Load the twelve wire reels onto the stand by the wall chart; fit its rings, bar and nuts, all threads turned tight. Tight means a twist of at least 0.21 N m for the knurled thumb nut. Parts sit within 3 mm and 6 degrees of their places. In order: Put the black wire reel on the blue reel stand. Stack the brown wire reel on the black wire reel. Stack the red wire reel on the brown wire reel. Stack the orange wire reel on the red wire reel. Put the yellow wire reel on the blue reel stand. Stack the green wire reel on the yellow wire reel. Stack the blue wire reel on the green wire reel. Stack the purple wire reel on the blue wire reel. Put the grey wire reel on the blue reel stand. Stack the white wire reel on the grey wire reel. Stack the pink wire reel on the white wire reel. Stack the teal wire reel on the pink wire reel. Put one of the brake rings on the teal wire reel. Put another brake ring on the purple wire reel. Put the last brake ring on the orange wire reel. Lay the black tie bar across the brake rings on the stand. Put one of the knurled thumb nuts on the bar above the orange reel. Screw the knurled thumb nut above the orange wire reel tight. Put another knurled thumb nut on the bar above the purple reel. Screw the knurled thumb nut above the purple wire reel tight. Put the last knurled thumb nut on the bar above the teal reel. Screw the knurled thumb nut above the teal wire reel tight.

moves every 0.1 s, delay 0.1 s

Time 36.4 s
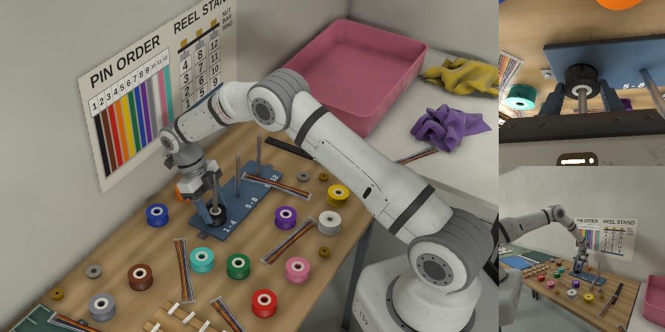C542 R479771510538589476554500584054e513661478

R500500500
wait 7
R500500500500500500516
hold
hold
hold
hold
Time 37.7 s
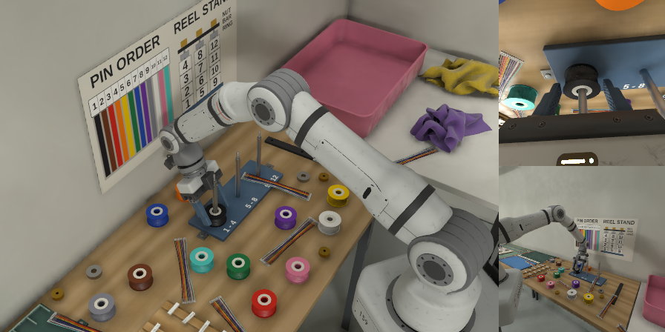C542 R479771510538589476554500584070e513661478

R500493500
R500483500
R500468500
R500456500500500501500
R500454500502500505500
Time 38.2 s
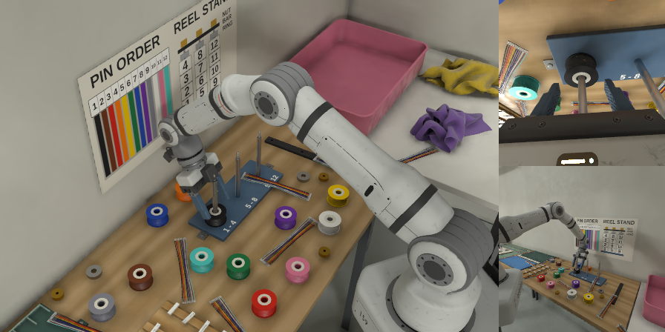C542 R479760510537590476554500584070e515653476

R500460500506500509500
R500466501509500513500
R499468501510500516500
R499468501510500517500
R498468500511500517500
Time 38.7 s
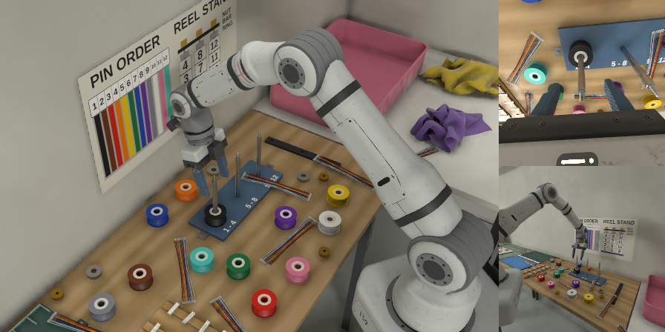C542 R479742511516598489554500584070e527630468

R492472493510500514500
R484479482507500511500
R473490470504500507500
R466499462
R463510458
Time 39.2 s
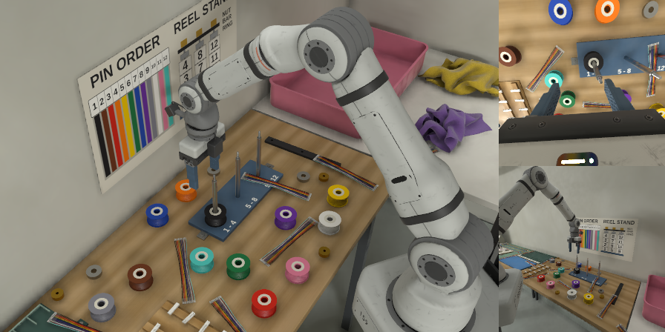C542 R470734500499600501554500584070e531620457

R464519459
R466527460
R467531462
R467532462
R468533463
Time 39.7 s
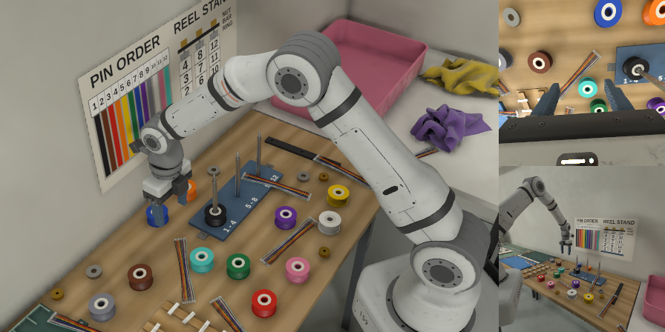C542 R452746481499600500555500584070e517629450

R468532463
R468533463
R474532469
R482531479
R491524490
